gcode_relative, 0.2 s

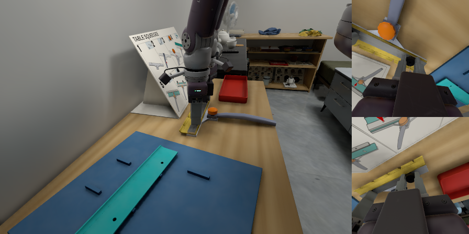R 456 -186 37, -1 0 -100, -16 -99 0, 24. L 434 -37 36, 1 0 -100, -43 90 -1, 24. Base. Camera 261 425 314, 40 -78 -48, -90 -44 -4

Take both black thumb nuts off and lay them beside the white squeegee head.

T1 G91 G1 X0.0 Y0.0 Z0.0 A0.1 B0.0 C24.3 S18.0
T2 G91 G1 X0.1 Y0.8 Z0.1 A-0.5 B0.0 C24.3 S18.7
